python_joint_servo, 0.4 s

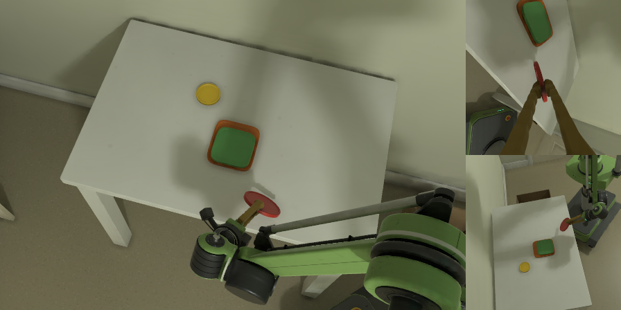R joints -37 34 154 -52 99 7, 598 164 104, 33 -72 -62, 27 -56 79, 4. Torso joints 179. Camera 281 476 1338, 35 -25 -90, -50 -86 4
arm.servo_j([-0.637, 0.591, 2.679, -0.904, 1.727, 0.130])
arm.gripper.move(0.004)
torso.move(0.179)

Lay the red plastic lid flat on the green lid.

arm.servo_j([-0.542, 0.601, 2.624, -0.954, 1.531, -0.010])
arm.gripper.move(0.000)
